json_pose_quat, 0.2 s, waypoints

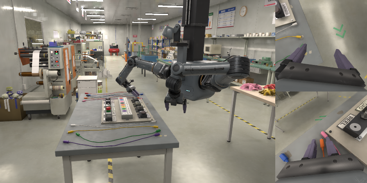R 51 -658 855, -40 68 -61, 86 50 0, 33. L 307 182 998, -41 -28 -87, -57 82 0, 94. Base. Camera 1149 1063 1408, -52 -82 -24, -84 54 1
{"right": {"position": [0.051, -0.658, 0.855], "rotation": [0.380, -0.446, -0.780, -0.220], "gripper": 0.033}, "left": {"position": [0.307, 0.182, 0.998], "rotation": [0.247, 0.290, -0.921, 0.077], "gripper": 0.094}, "base": [0.000, 0.000, 0.000]}

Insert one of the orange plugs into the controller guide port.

{"right": {"position": [0.051, -0.658, 0.847]}}
